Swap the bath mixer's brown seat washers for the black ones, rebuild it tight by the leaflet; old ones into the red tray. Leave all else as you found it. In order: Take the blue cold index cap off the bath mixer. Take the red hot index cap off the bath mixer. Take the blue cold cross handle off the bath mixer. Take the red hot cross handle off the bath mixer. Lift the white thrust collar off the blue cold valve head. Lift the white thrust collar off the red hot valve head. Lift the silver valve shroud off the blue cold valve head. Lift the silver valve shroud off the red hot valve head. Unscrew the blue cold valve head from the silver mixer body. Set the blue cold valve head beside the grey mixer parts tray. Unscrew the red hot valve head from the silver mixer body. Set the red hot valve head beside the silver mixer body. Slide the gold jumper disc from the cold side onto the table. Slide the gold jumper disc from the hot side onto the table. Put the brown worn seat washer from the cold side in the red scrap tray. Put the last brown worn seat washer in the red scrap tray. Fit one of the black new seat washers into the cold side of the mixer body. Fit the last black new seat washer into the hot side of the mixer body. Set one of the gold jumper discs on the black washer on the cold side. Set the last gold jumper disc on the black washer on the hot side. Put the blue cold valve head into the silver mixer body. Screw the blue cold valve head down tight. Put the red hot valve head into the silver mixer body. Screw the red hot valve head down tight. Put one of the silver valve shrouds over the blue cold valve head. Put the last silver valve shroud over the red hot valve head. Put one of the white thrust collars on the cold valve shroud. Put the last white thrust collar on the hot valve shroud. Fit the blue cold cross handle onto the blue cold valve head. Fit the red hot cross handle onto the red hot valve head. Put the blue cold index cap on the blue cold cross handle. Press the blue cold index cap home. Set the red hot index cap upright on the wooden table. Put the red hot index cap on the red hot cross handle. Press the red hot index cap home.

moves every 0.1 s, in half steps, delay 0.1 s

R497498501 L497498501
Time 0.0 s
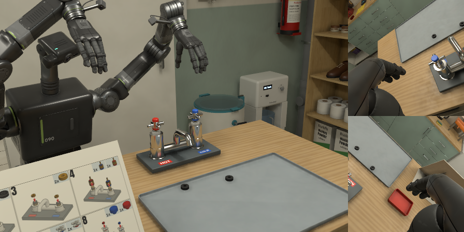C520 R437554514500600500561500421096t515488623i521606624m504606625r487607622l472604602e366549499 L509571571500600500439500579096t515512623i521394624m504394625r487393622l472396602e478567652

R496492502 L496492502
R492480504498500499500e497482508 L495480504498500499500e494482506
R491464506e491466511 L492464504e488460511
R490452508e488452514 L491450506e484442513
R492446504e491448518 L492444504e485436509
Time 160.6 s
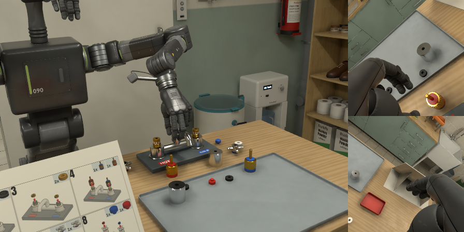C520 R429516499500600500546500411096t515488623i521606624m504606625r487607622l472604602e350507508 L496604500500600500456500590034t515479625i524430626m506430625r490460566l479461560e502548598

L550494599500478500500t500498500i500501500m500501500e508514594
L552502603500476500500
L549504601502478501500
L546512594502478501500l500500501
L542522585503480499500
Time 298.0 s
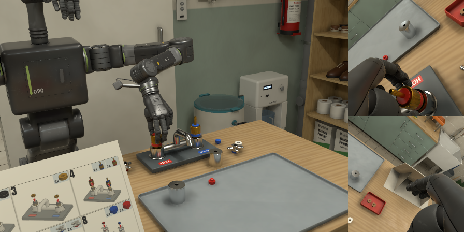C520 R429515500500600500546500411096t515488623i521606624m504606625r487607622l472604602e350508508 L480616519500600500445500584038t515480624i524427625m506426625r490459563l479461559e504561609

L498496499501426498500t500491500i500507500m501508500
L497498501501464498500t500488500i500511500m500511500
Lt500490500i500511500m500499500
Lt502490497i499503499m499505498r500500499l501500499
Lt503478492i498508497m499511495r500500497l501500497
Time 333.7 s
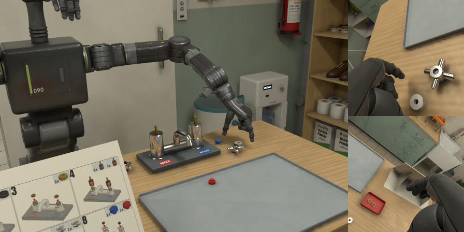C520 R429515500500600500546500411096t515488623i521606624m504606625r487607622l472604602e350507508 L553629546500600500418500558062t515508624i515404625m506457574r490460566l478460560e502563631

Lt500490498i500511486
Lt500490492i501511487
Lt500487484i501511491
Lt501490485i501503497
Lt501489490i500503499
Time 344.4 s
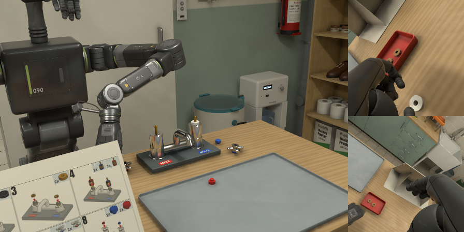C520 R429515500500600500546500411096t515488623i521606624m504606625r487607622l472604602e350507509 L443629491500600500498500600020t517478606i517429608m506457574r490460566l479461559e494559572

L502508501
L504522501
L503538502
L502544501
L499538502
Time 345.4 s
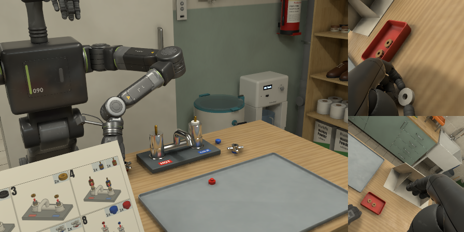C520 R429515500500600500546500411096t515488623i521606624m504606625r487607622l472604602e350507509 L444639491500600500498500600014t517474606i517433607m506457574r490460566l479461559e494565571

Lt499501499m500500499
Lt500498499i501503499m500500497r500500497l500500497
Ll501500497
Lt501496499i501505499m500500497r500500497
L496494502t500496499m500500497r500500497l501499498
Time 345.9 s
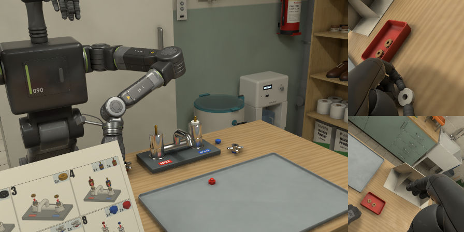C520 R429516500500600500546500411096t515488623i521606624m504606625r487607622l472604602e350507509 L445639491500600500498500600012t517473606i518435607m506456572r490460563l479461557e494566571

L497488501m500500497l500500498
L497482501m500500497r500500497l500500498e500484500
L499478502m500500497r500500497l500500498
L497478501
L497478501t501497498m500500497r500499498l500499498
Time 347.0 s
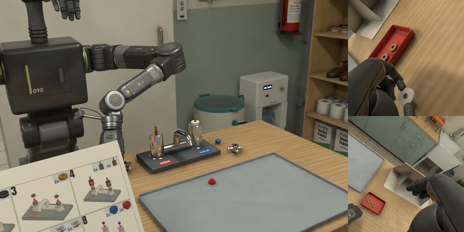C520 R429516500500600500546500411096t515488623i521606624m504606625r487607622l472604602e350507509 L444634491500600500498500600012t518472606i518435608m506456563r490458557l478459551e494562572

L504478505
L516466513500494500500
L533454526500490500500
L550446540501484498500
L563442551501482498500e527466572
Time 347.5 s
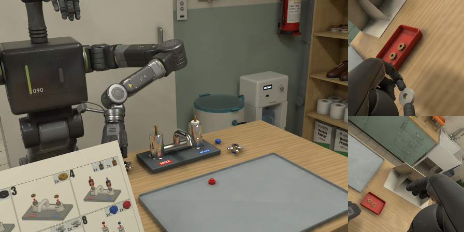C520 R429516499500600500546500411096t515488623i521606624m504606625r487607622l472604602e350507509 L448628493500600500493500600012t518472606i518435608m506455563r490458556l478458551e497559576

L569440552500480500500
L570442553500478500500
L569444552502478501500
L570442553501478498500
L567444551501480498500
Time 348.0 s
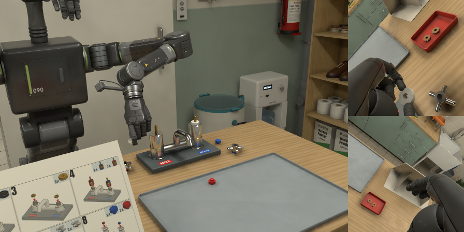C520 R429516500500600500546500411096t515488623i521606624m504606625r487607622l472604602e350507508 L466613507500600499475500597012t518472606i518435608m506455563r490458556l478458551e502553597

L562448548501482498500e505490573
L549458539503484499500
L533470526503488499500
L519482515500494500500
hold
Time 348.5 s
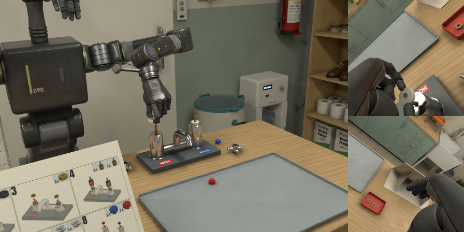C520 R429515500500600500546500411096t515488623i521606624m504606625r487607622l472604602e350507508 L480602518500600500461500592012t518472606i518435608m506455563r490458556l478458551e503552613

hold
L497496501501500498500
hold
hold
L497510498
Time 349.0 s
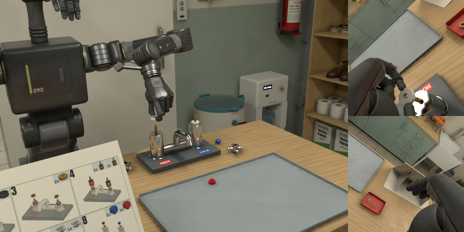C520 R429516500500600500546500411096t515488623i521606624m504606625r487607622l472604602e350507508 L482601519500600500460500592012t518472606i518435608m506455563r490458556l478458551e503552614

L498522496
L498526499
L497524501499500502500t499497499i501506498
L497526501
L497530501
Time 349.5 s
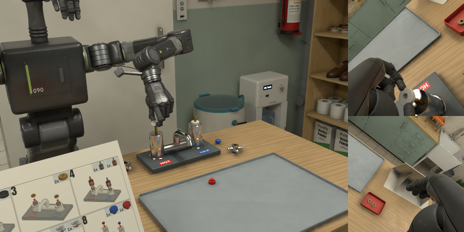C520 R429516500500600500546500411096t515488623i521606624m504606625r487607622l472604602e350507508 L482606518500600500460500592012t518472606i518435608m506455563r490458556l478458551e504553613

L497530501
L496524502
L496512502
hold
hold
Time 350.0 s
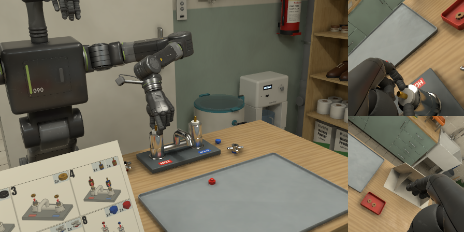C520 R429516500500600500546500411096t515488623i521606624m504606625r487607622l472604602e350507508 L482613518500600500460500592012t517472607i518435608m506455563r490458556l478458551e504556613

L497498501t500498499i500505498
Lt500499499i500502499
Lt500501500i500499500
L497496501500498500500t500502500
L497484501t500503500i500498500
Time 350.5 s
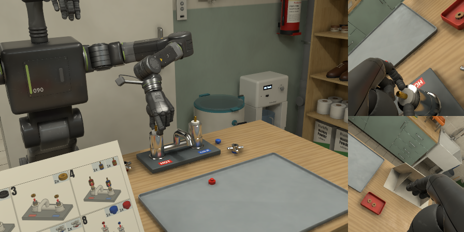C520 R429515500500600500546500411096t515488623i521606624m504606625r487607622l472604602e350507508 L482613518500600500460500592013t517473607i518434608m506455563r490458556l478458551e504556613

L502468501t500503500i500498500
L512450503501498498500t499505500i499494500m500500502r500501501l500501501
L526442505501496498500m500501506r500503503l500501504e498484518
L549452508500492500500r500501506l500501503e497486527
L571472513500488500500m500500506r500501505l501501506
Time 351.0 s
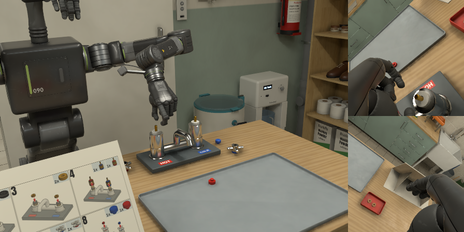C520 R429516500500600500546500411096t515488623i521606624m504606625r487607622l472604602e350507508 L486603519500600500458500591022t517479607i517428608m506456567r490460559l478460554e504554615

L592492517500484500500m500500506
L601506518500482500500r500500502l501501504
L603512517500480500500m500500503r500500502
L603512517501482498500r500500502
L603512517499482497500r500500502
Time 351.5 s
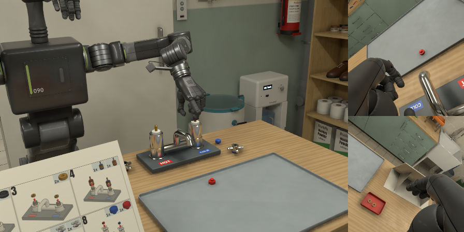C520 R429515500500600500546500411096t515488623i521606624m504606625r487607622l472604602e350507508 L513604524499600500443499582022t516479607i517427608m506456574r490460564l479461559e503557623

L603512517498482499500e497502508
L603514517498480499500
L603514517499482497500
L592528517501484498500
L575542513501486498500
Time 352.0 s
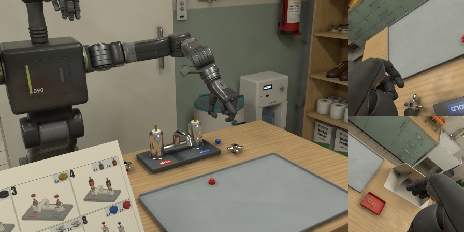C520 R429515500500600500546500411096t515488623i521606624m504606625r487607622l472604602e350507508 L538608528499600500432500573023t516479607i517427608m506456574r490460566l479461560e503557624

L552560508500490500500
L528570504498494499500
L508560503
L499540502
L497516501
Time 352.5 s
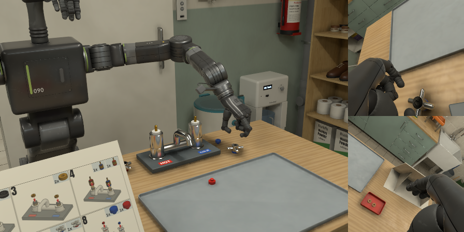C520 R429516500500600500546500411096t515488623i521606624m504606625r487607622l472604602e350507508 L548623530499600500428499569023t516479607i517427608m506456574r490460566l479461560e504561620

L497504501
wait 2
Lt500500501i499499502
Lt501505508i498492509
Lt501516516i498480516
Lt501526515i499475513
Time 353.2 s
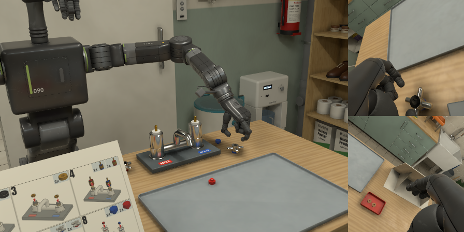C520 R429515500500600500546500411096t515488623i521606624m504606625r487607622l472604602e350507508 L548625530499600500428500569029t517483612i515421616m506456574r490460566l479461560e504562620

Lt499526507i501482505
Lt498515501i501489499
Lt498507499
hold
hold
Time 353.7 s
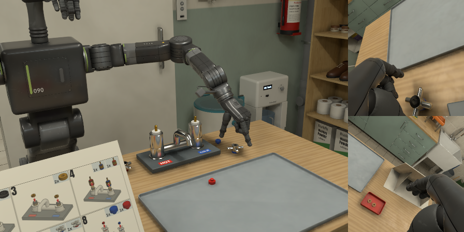C520 R429516500500600500546500411096t515488623i521606624m504606625r487607622l472604602e350507508 L548625530499600500428500569070t516511623i515396624m506456574r490460566l479461560e504562620

L497498501t499494501i500506501
L497502501501498498500t500488501i500512501
L497506501t500485501i500512501
L497510501t500488500i500507499
L497512501500498500500t500488500i500508499
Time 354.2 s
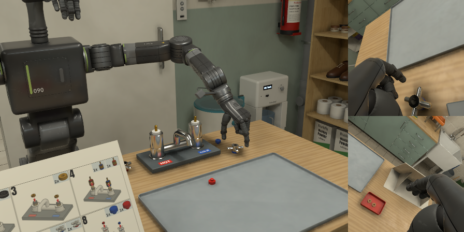C520 R429516500500600500546500411096t515488623i521606624m504606625r487607622l472604602e350507508 L548626530500600500427500568050t515498624i515409626m506456574r490460566l479461560e504562620

L497514501t500487500i500509500
L497516501t500488500i500511500
L498516503t500490500i500512500e502500494
L498514503500498500500t500495499i500507499m500500499e501498496
L497510501t500502500i500502500m499500500
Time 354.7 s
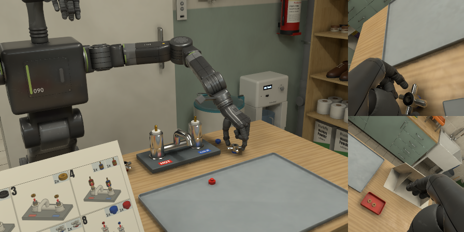C520 R429516500500600500546500411096t515488623i521606624m504606625r487607622l472604602e350507508 L548631530500600500426500568025t515481624i515425626m506456574r490460566l479461560e504563619

L497508501t500499500i500502500m500500501
L497504501t501494499i501508499m500500499r500500499l500500499
Lt500499500i500502500m500500501r500500501l499500500
L497498501t500497500i500504500m500500501r500500501l500500501
L497498501500498500500t499498501m500500501l500500501
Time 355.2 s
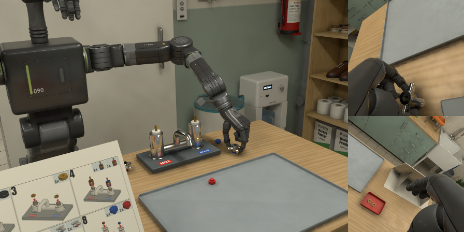C520 R429515500500600500546500411096t515488623i521606624m504606625r487607622l472604602e350507508 L548633530500600500426500567020t516478624i516430625m506457574r490460566l478461559e504563618

Lt499496500i499504500
Lt500496500i500504500
Lt500495500i500504500
Li500505500
Lt500496500i500505500
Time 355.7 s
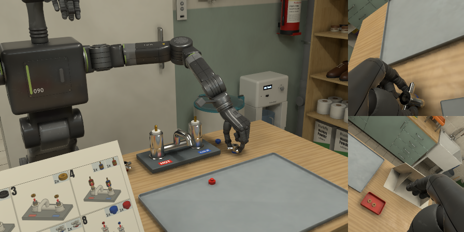C520 R429516500500600500546500411096t515488623i521606624m504606625r487607622l472604602e350507508 L548633530500600500425500566012t515472624i515435625m506457575r490460566l478461560e504563618

Lt500498499i500502499
Lt501487496i502513496m500500498r500499498l501500498
Lt502476491i504523490m500500497r500500497l501500497
L497494501t503470488i505528487m500500497r500500497
L497490501m500500497r500500497l501500497
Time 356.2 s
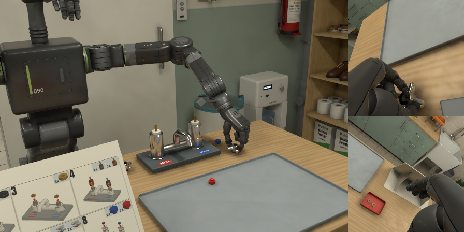C520 R429516500500600500546500411096t515488623i521606624m504606625r487607622l472604602e350507508 L548633530500600500425499566007t515470624i516438625m506456572r490460564l479461558e504563618

L497484501m500500497r500500497
L497480501m500500497r500500497l501500498
L497478501m500500497r500500497l500500498
L497476501
L499478502t505472489m500500497r500499497l500500498
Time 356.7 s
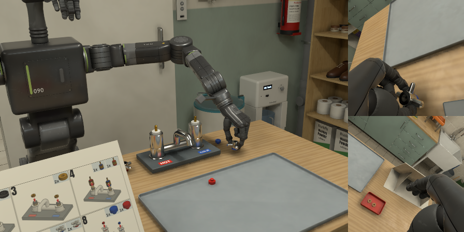C520 R429515500500600500546500411096t515488623i521606624m504606625r487607622l472604602e350507508 L548630530500600500425500566007t514469624i517438625m506456568r491460560l479461554e504562619

L499484502
Lm500500497l500499498
hold
Lm500499498r499499499l500499499
hold
L493494500499502497500
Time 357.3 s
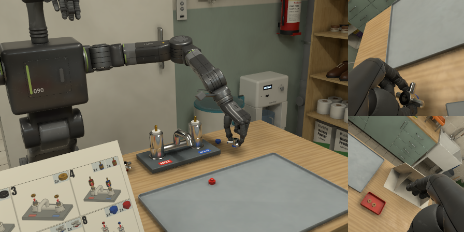C520 R429516500500600500546500411096t515488623i521606624m504606625r487607622l472604602e350507508 L548628530500600500425499566008t515469624i517438625m506456563r490459557l479460552e504562619

L489488502499508497500r500498499l500499499
L481480504500516500500
L472470506500522500500
L462462506500528500500
L458458509500534500500
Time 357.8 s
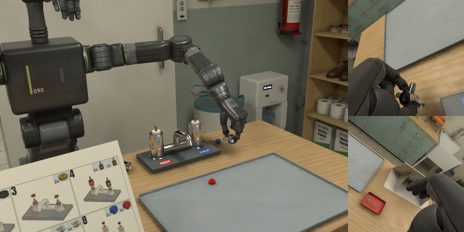C520 R429516500500600500546500411096t515488623i521606624m504606625r487607622l472604602e350507508 L544623531501600500434500575008t515469624i517438625m506455563r490457556l478459551e504562622

L457456508500536500500
L456458509500536500500t505471489
L457458510500536500500
L458456509499536502500
L457456508499536502500
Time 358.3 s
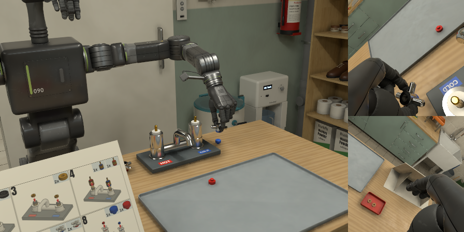C520 R429515500500600500546500411096t515488623i521606624m504606625r487607622l472604602e350507508 L533613533501600500461501592008t516469624i517438625m506455563r490457556l478459551e502562630

L457458508502536501500
L457456508502536501500
L457458508500534500500
L457456508500536500500
L457458508500536500500
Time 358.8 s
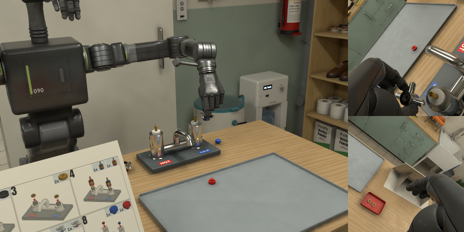C520 R429516500500600500546500411096t515488623i521606624m504606625r487607622l472604602e350507508 L523603535501600500492500600008t517469624i517438625m506455563r490457556l478459551e501561633

L458460509500534500500e498490499
L462468506500530500500e498490499
L470482506502524501500e498494499
L481502504502516501500
L492508502
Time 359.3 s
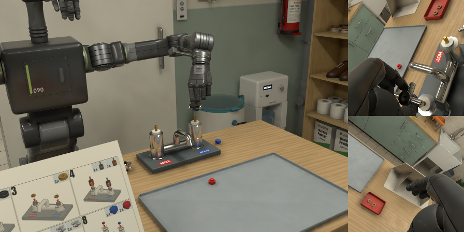C520 R429516500500600500546500411096t515488623i521606624m504606625r487607622l472604602e350507508 L514596536501600500518500598007t517469624i517438625m506455563r490457556l478459551e501560633

L496506499
hold
hold
L497496501
L499498502
L499506502499500502500
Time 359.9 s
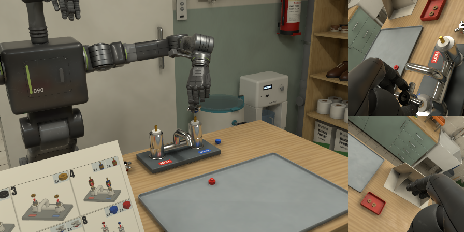C520 R429515500500600500546500411096t515488623i521606624m504606625r487607622l472604602e350507508 L513598536501600500520500598007t517469624i517438625m506455563r490457556l478459551e501560633

L501516503
L501520503
L499518502
L497514501
L496512499
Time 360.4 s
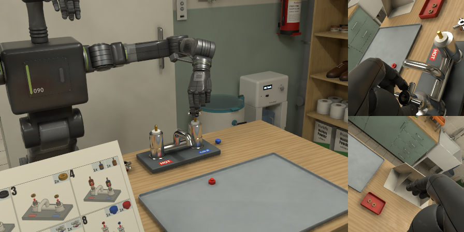C520 R429515500500600500546500411096t515488623i521606624m504606625r487607622l472604602e350507508 L514602536500600499520501598007t517469624i517438625m506455563r490457556l478459551e501561634

L497518501
L499518502
hold
hold
L496496502
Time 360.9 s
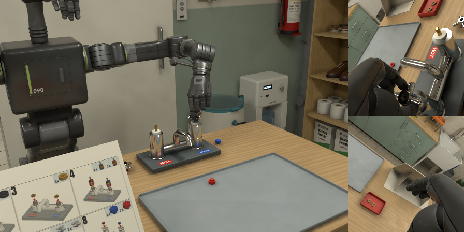C520 R429515500500600500546500411096t515488623i521606624m504606625r487607622l472604602e350507508 L514605536500600499520501598007t517468624i517438625m506455563r490457556l478459551e501562634

L496488502
L496488502
L496488502
hold
hold
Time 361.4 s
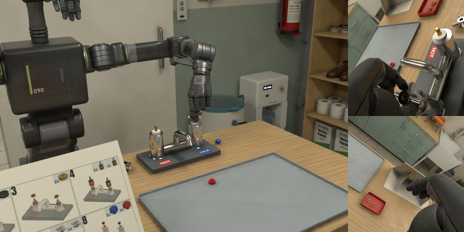C520 R429516499500600500546500411096t515488623i521606624m504606625r487607622l472604602e350507508 L514605536500600500520500598007t517468624i517437625m506455563r490457556l478459551e501562634

hold
Lt502486495i501515495
Lt500501500i500501500
Li500499500
L497488501t501501500i501499500
L497478501t501502500i501500500
L496464499t501502500i501500500
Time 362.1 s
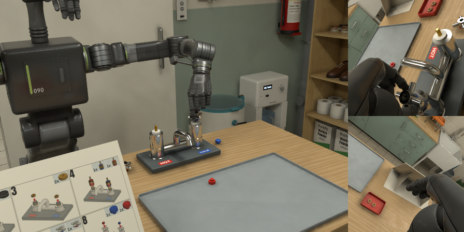C520 R429515500500600500547500411096t515488623i521606624m504606625r487607622l472604602e350507508 L514604536500600500520500598011t516470624i517433626m506455563r490457556l478459551e501561634

L489444498500498500500t500509500i500494499m500501504r500502504l500501501
L481438492t499508500i499494499m500502507r500501503l500502505
L463450483500494500500t498505500i498496500m500502507r500502507l500501504
L444476473500492500500m500500506r500501505l501501506e500482486
L425502461500490500500m500499504r500500504
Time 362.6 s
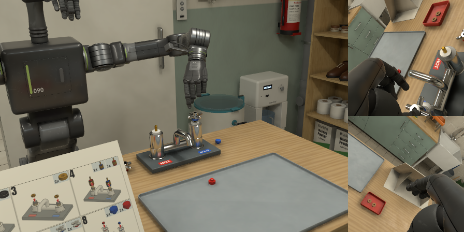C520 R429515500500600500546500411096t515488623i521606624m504606625r487607622l472604602e350507508 L509592534500600499517501599021t516478624i516428625m506458570r490459562l478460555e502559632

L414524456501488498500m500499503r500500502l501500504
L406538453500488500500r500500502l500500502
L403538451500488500500
L405536452500486500500r500501501
L405538452500486500500e502478435
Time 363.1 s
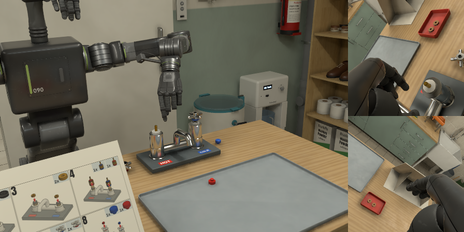C520 R429516500500600500546500411096t515488623i521606624m504606625r487607622l472604602e350507508 L487599521500600500507500600021t515478624i515428626m506456574r490459565l478461560e503556623

L406538453499486502500
L406536453499486502500
L406542453500486500500
L411548456498488499500
L429558466498490499500
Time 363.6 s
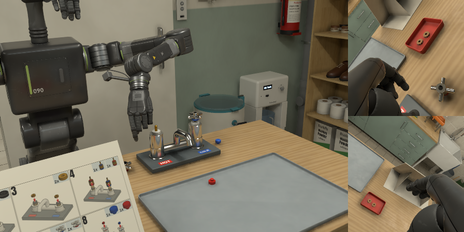C520 R429515500500600500546500411096t515488623i521606624m504606625r487607622l472604602e350507508 L464610509500600501495500600021t515478624i515428626m506456574r490460566l478461560e503552602

L449566476499492502500
L473558487e492520461
L488542497
L496520499
hold
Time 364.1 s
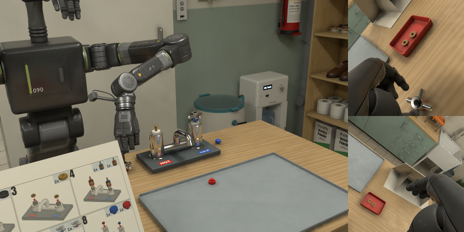C520 R429515500500600500547500411096t515488623i521606624m504606625r487607622l472604602e350507509 L455624504499600500490500600021t515478624i515428626m506456574r490460566l478461560e501556588

hold
hold
L499504502501498498500
L499514502499496497500
L499528502499496497500
L500534500500496500500
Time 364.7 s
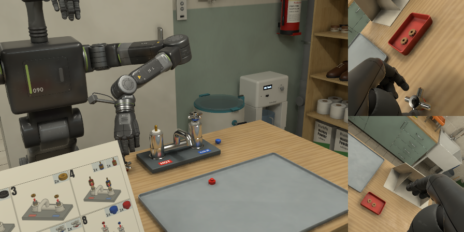C520 R429516500500600500546500411096t515488623i521606624m504606625r487607622l472604602e350507508 L455626504500600500489500599021t515478624i515428626m506456574r490460566l478461560e501557587

L500530500
L497520501t500498500i500503500
L497510501t500496500i500505500
Lt500496500i500505500
Lt500496500i500505500
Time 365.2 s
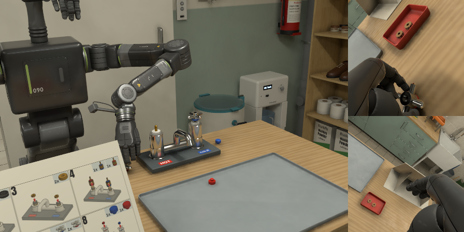C520 R429516500500600500546500411096t515488623i521606624m504606625r487607622l472604602e350507508 L455633503500600500487500599018t515477624i516430626m506456574r490460566l478461560e501561586

Lt500497500i500505500
Lt500497500i500505500
Lt500497500i500506500
Lt500496500i500501499
Lt500490497i501511496m500500499r500500499l500500499
